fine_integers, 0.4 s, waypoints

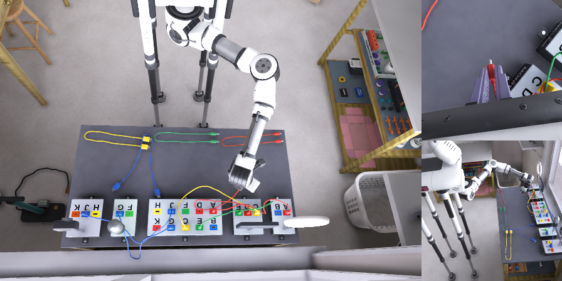R 772 230 880, -17 32 -93, 68 72 12, 12. Base. Camera 1049 -52 1980, -38 13 -92, 8 99 10
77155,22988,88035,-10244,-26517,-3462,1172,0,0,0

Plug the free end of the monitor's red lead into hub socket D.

79338,16072,94090,-8171,-31804,-2427,0,2,-3,-2
